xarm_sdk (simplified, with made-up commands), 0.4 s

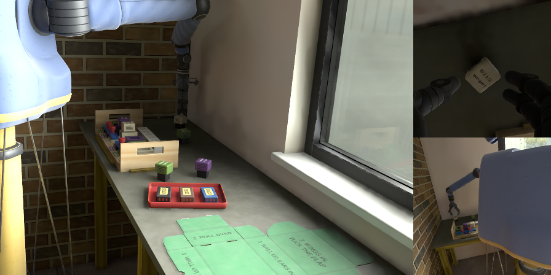R 926 -308 967, -1 1 -100, -89 -46 0, 66, tips 0 -45 176, 15 43 178, -15 44 178. Base. Camera -1278 -1197 1518, 91 31 -28, 33 -94 6
arm.set_servo_cartesian([926.0, -307.6, 967.1, 179.8, 0.5, -62.5])
arm.set_gripper_position(366)
arm.move_thumb(0.0, -44.6, 176.4)
arm.move_index(15.2, 43.2, 178.1)
arm.move_middle(-15.2, 43.6, 177.7)
base.move(0.0, 0.0, 0.0)

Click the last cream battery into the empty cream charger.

arm.set_servo_cartesian([925.7, -308.8, 963.4, 180.3, 0.3, -45.9])
arm.set_gripper_position(369)
arm.move_thumb(0.0, -44.0, 175.8)
arm.move_index(15.2, 43.5, 178.1)
arm.move_middle(-15.2, 44.0, 177.7)
base.move(0.1, 0.1, 0.0)
